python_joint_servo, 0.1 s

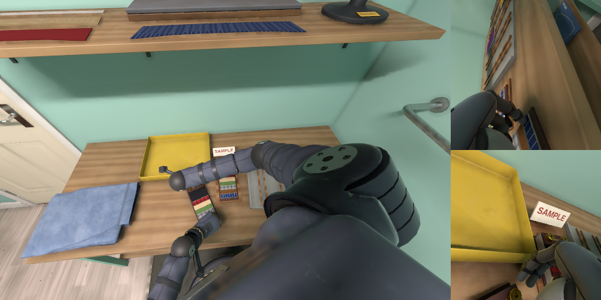R joints 38 28 -77 85 17 -97 130, 474 -216 62, 0 0 -100, 34 -94 0, 28, tips 15 25 124, 23 68 126, 6 69 125, -10 41 64, -22 39 59. L joints 2 6 -58 84 26 -34 -71, 309 -141 18, 48 -17 -86, 27 96 -4, 43, tips 11 -8 126, 14 -87 128, 7 -45 63, -10 -43 56, -22 -42 51. Torso joints 872. Base. Head -42 52. Camera 104 -51 797, 46 -41 -79, -67 -74 0
right.servo_j([0.664, 0.492, -1.345, 1.481, 0.297, -1.701, 2.273])
right.gripper.move(0.028)
right.move_thumb(0.015, 0.025, 0.124)
right.move_index(0.023, 0.068, 0.126)
right.move_middle(0.006, 0.069, 0.125)
right.move_ring(-0.010, 0.041, 0.064)
right.move_little(-0.022, 0.039, 0.059)
left.servo_j([0.039, 0.104, -1.016, 1.462, 0.458, -0.599, -1.235])
left.gripper.move(0.043)
left.move_thumb(0.011, -0.008, 0.126)
left.move_index(0.014, -0.087, 0.128)
left.move_middle(0.007, -0.045, 0.063)
left.move_ring(-0.010, -0.043, 0.056)
left.move_little(-0.022, -0.042, 0.051)
torso.move(0.872)
base.move(0.000, 0.000, 0.000)
head.move(-0.735, 0.906)

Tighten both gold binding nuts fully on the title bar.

right.servo_j([0.699, 0.605, -1.466, 1.602, 0.230, -1.507, 2.086])
right.move_ring(-0.010, 0.041, 0.065)
right.move_little(-0.022, 0.040, 0.059)
left.servo_j([0.043, 0.101, -1.020, 1.443, 0.463, -0.597, -1.239])
left.gripper.move(0.028)
left.move_thumb(0.015, -0.024, 0.126)
left.move_index(0.016, -0.070, 0.128)
left.move_middle(0.006, -0.045, 0.063)
left.move_ring(-0.011, -0.043, 0.056)
